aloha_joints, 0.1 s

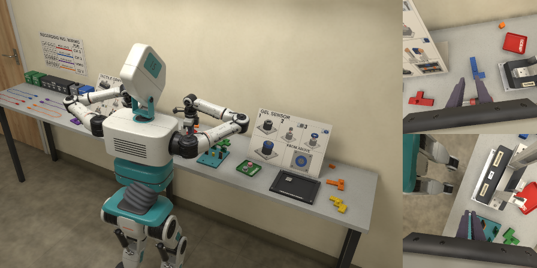R joints 95 36 -81 119 -81 100 -13, 361 -122 126, 0 -3 -100, 99 12 0, 8. L joints 90 67 -75 127 -102 86 52, 460 259 148, 43 -6 -90, -12 -99 0, 30. Torso joints 348. Base. Camera -1180 -765 1178, 80 30 -51, 36 -93 2
[1.571, 1.178, -1.317, 2.220, -1.773, 1.493, 0.912, 0.24, 1.654, 0.628, -1.410, 2.080, -1.410, 1.747, -0.223, 0.06, 0.348, 0.000, 0.000, 0.000]

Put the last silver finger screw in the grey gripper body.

[1.578, 1.177, -1.312, 2.217, -1.764, 1.499, 0.910, 0.24, 1.727, 0.469, -1.408, 2.008, -1.354, 1.748, -0.544, 0.00, 0.345, 0.000, 0.000, 0.000]
